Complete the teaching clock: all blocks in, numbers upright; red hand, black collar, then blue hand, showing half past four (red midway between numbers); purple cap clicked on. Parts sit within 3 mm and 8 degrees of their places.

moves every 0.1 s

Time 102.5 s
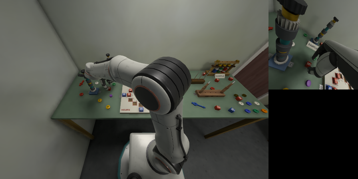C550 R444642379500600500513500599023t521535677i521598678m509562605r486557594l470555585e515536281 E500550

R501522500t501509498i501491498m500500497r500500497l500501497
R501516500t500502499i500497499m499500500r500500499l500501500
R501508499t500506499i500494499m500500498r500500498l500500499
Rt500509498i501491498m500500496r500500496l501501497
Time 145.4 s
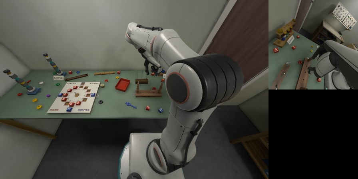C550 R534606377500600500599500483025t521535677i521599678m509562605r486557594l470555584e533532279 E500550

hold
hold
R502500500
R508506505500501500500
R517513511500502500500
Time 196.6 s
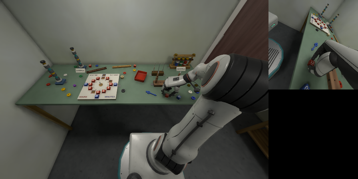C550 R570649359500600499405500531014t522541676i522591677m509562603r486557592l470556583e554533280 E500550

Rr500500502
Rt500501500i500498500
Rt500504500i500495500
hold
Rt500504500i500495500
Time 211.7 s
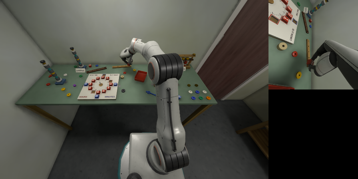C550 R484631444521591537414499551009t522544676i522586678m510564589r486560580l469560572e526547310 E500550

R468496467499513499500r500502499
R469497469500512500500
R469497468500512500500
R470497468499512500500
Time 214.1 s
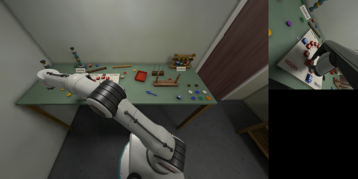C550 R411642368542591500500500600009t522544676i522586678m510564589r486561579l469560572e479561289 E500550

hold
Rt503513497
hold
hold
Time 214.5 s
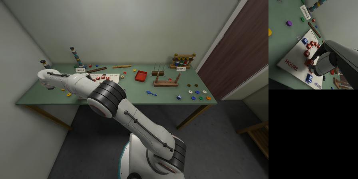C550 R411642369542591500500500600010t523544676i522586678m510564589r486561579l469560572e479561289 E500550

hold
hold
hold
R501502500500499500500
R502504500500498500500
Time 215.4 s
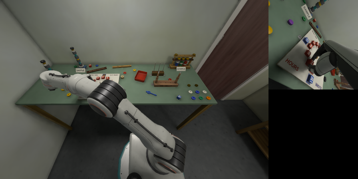C550 R411644369542591501498500600010t523544676i522586678m510564589r486561579l469560572e479561289 E500550

R501504499
R501504499
hold
R501501499
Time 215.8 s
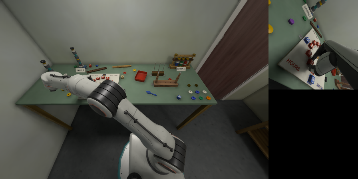C550 R411646369542591501498500600010t522544676i522586678m510564589r486561579l469560572e479561289 E500550

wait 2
R501500499t500507498i501493498
R501499499t501500500i500499500
Rt500499500i500501500
R501498500t500499500i500502500
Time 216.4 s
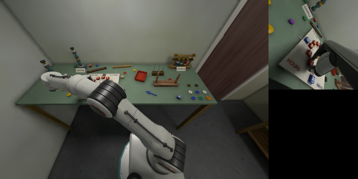C550 R411646369542591501498500600012t523542676i522587678m510564589r486561579l469560572e479561289 E500550

Rt500498500i500502500
Rt500498500i500503500
R501499499t499492500i499510500m500497504r500497504l501497503
Rm500499505r500498504l500498504
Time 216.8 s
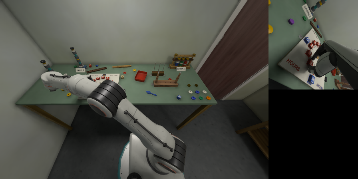C550 R411646369542591501498500600020t522537676i522594678m510562591r486560581l469558574e479561289 E500550

Rt499495500m499498511r500497509l501497508
Rm499501507r500500506l500500505
R501496500m499500504r500499504l501499503
R502486499m500500503r500500503l501500502
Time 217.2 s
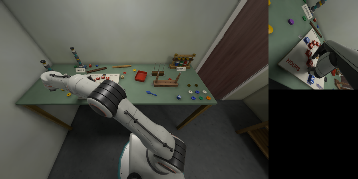C550 R411645369542591501498500600025t521534676i521599678m509562599r486558588l469557580e479561289 E500550

R508477499500501500500m500500503r500500503l501500502
R522472498500503502500m500500503r500500503l500500502
R537473497500505503500m500500503r500500503l500500502
R548478496500507503500m500500503l500500502
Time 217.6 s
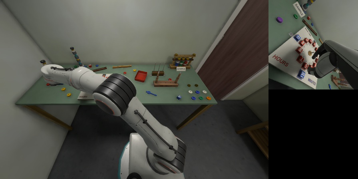C550 R422634368539592499503500600025t521534676i521599678m509561602r486558592l469556583e487552287 E500550

R552485496500508503500m500500503r500499502l501500502
R553491496500508503500l501499501
R555495496500508503500l501499501
R556498496500508502500m500501501
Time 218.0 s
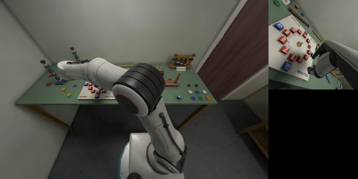C550 R445631366533594495515500599025t521534676i521599678m509561604r486557594l470555584e504540281 E500550

R556498496501508502500
R554499495501508502500
R555499495501508503500
R554499496501508503500
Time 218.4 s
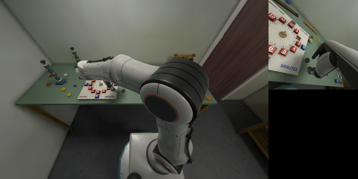C550 R468631365527596493526500597025t521534676i521599678m509562605r486557594l470555584e520533274 E500550

R555498496501508502500
R555499495501508502500
R555499495501508502500
R554499496501508502500
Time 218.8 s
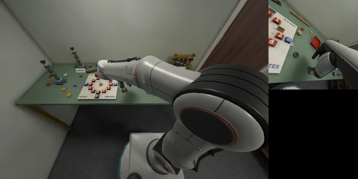C550 R491631363522597491537500593025t521534676i521599678m509562605r486557594l470555584e533529265 E500550

R554499496501508502500
R556499495501508502500
R555498495502508502500
R554499496502508502500
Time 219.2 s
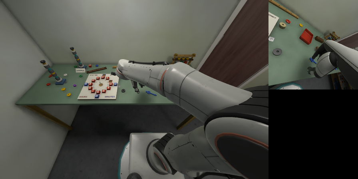C550 R514631361516598491548501588025t521534676i521599678m509562605r486557594l470555584e542529254 E500550

R555499496502508502500
R555499496502508502500
R554499495503508502500
R554499495503508501500
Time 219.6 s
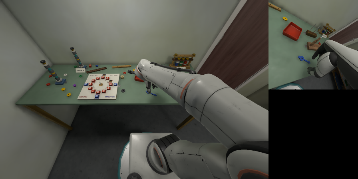C550 R535631359510599492557501582025t521534676i521599678m509562605r486557594l470555584e545530243 E500550

R555499496503508501500
R554499496502508501500
R555499496502508501500
R555499496503508501500
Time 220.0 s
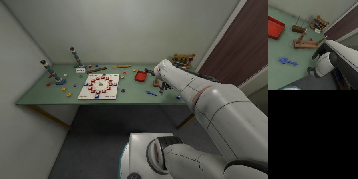C550 R561631357504600494567501574025t521534676i521599678m509562605r486557594l470555584e541532236 E500550

R553501496503507501500
R551504496503507500500
R547506496503507500500
R541508497502506500500
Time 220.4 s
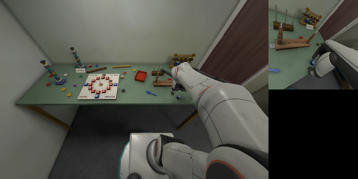C550 R582633355500600498574501567025t521534676i521599678m509562605r486557594l470555584e534531237 E500550

R535509497502505500500
R528510498502505499500
R521511499501504499500
R514511500501502499500
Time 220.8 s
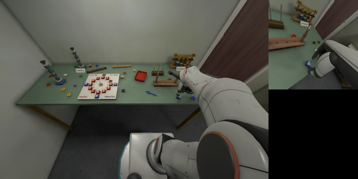C550 R592637355499600499578501563025t521534676i521599678m509562605r486557594l470555584e534530243 E500550

R508509500
R503504500
hold
hold
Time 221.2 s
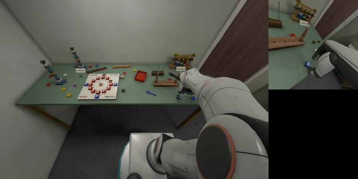C550 R594640355500600500578500562025t521534676i521599678m509562605r486557594l470555584e534530245 E500550

hold
hold
R500500500
R500501500
hold
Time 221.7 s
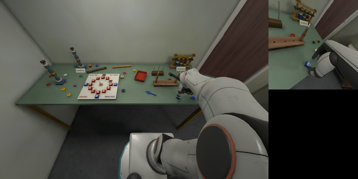C550 R594640355500600500578500562025t521534676i521599678m509562605r486557594l470555584e534530245 E500550

hold
hold
R500509501t500503500i500496499
R500518501t500502500
R500521501t500507499i501491498m500500497r500500497l500501498
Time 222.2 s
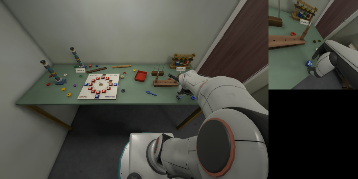C550 R594643355500600500578500562023t521536676i521597678m509562605r486557594l470555584e535530248 E500550

R501516500t500499500i500501500m500500501r499500500l500500501
R500509500t500504499i500497499m500500499r500500499l500500499
R500503500t500499501i499502501m500500502r500500502l500499501
Rt500503500i500497500m499500500r501500500l501500500
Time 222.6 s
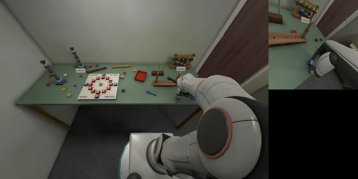C550 R594649355500600500578500562018t522539676i522594677m509562604r486557593l469555584e536529251 E500550

Rt501507499i501493499m500500496r500501496l501501497
Rt500501500i500499500m500500501r500500501l501500501
Rt500502501i500498501m500500502r499500501l500500501
Rt499501501i499500501
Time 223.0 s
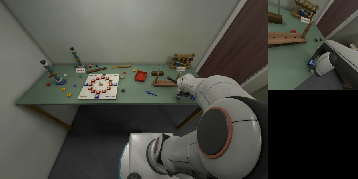C550 R594649355500600500578500562014t522542676i522592678m509561604r486557593l470555584e536529251 E500550

Ri500497500
Rt500505500i500495500
Rt500505500
Rt500501500i499500500
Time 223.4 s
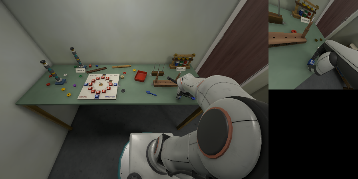C550 R594649355500600500578500562009t521545677i522589679m509562605r486557594l470556584e536529251 E500550

Rt500505498i500495498m500500499r500500499l500500499
Rt501511496i502489496m500499495r500500496l501500496
Rt501515496i502486496l501501496
Rt501514496m500500495r500500496l501501496
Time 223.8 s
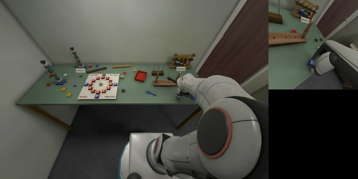C550 R594649355500600500578500562008t522546676i522588678m509561602r486557590l470556581e536529251 E500550

Rm500500495r500500496l501501496
Rr500501496
Ri502487496m500500496r500501496l501501497
R500498500m500500496r500501496l500501497
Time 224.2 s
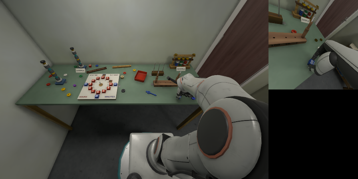C550 R594649355500600500578500562007t521546676i522588678m509562597r486557586l470557577e536529251 E500550

R500491500
R499482501m500500496r500501496l500501497
R495472505500502500500m500500496l500501497
R491464510500504500500
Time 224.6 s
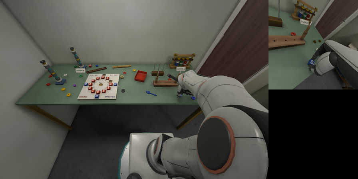C550 R594644356500600500579500562007t521546676i522588678m509562593r486558582l469558574e535530247 E500550

R487467516500506500500m500501497r499502498
R484475520499507500500
R484485521499507501500m500502499
R485489519500506501500
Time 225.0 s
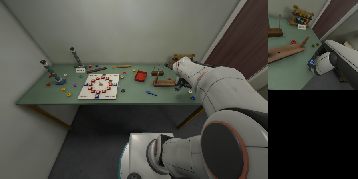C550 R587630364500600500585499553008t521546676i522588678m510563589r485560580l469559572e537529248 E500550

R488494514500505500500
R491496510500503500500
R496498506
R499499501500500501500
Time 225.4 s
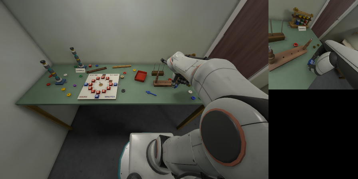C550 R583628369501600500587499549008t521546676i522588678m510564589r485560580l469559572e539529252 E500550

hold
hold
R500500500
B501504500
